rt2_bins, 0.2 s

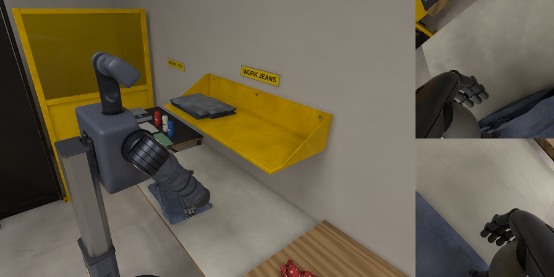R 374 26 824, 3 30 -95, 18 -94 -29, 52, tips 15 14 124, 21 81 125, 4 80 125, -12 81 121, -27 83 109. L 427 413 823, 6 -35 -94, -7 -94 34, 52, tips 15 -13 124, 21 -80 125, 4 -80 125, -12 -81 122, -28 -83 110. Base. Camera -248 -911 1832, 56 69 -45, 78 -63 1

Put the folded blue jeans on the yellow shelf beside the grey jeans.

0 131 131 117 131 128 105 117 128 128 128 128 128 128 128 128 128 128 128 128 128 128 128 128 124 119 128 127 127 117 128 128 128 128 128 128 128 128 128 128 128 128 128 128 128 128 128 128
